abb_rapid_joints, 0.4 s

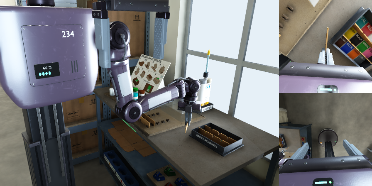R joints 164 -5 -137 89 -30 74 -166, 443 27 540, 0 0 -100, 0 -100 0, 110. L joints 5 6 85 95 -20 -102 54, 151 627 82, 0 0 -100, 87 49 0, 2. Torso joints 814. Base. Camera 730 -206 608, -71 61 -35, 65 76 1
T_ROB_R: MoveAbsJ [164.0,-4.5,-137.1,88.8,-29.5,74.4,-166.1], vmax, fine, tool0;
T_ROB_R: g_MoveTo 110.0;
T_ROB_L: MoveAbsJ [4.6,6.1,84.9,94.9,-20.2,-102.1,54.5], vmax, fine, tool0;
T_ROB_L: g_MoveTo 2.2;
Set_torso [814.4];
Set_base [0.0,0.0,0.0];

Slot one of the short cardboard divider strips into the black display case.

T_ROB_R: MoveAbsJ [164.0,-4.5,-137.1,88.8,-29.5,74.4,-166.2], vmax, fine, tool0;
T_ROB_L: MoveAbsJ [7.9,14.4,76.0,83.4,-23.0,-100.2,49.3], vmax, fine, tool0;
T_ROB_L: g_MoveTo 0.2;
Set_base [-0.2,0.2,0.0];
